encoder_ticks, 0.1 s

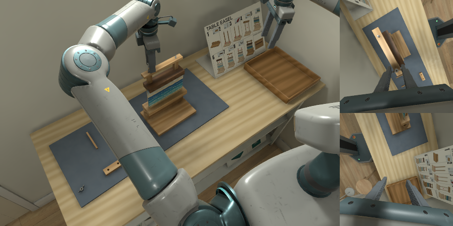R joints 104 50 -86 89 -81 105 145, 633 -365 390, 0 0 -100, 97 -25 -1, 69. L joints 116 21 -114 77 -65 83 135, 699 135 365, 2 1 -100, -100 7 -1, 35. Torso joints 772. Base. Camera 11 326 1061, 53 -21 -82, -37 -93 -1
3233,2621,1065,3061,1127,3238,3696,69,3367,2288,749,2921,1314,2988,3580,35,772,0,0,2048

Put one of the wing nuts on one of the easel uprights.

3233,2621,1065,3061,1127,3238,3696,69,3364,2294,749,2922,1313,2986,3575,25,772,0,0,2048
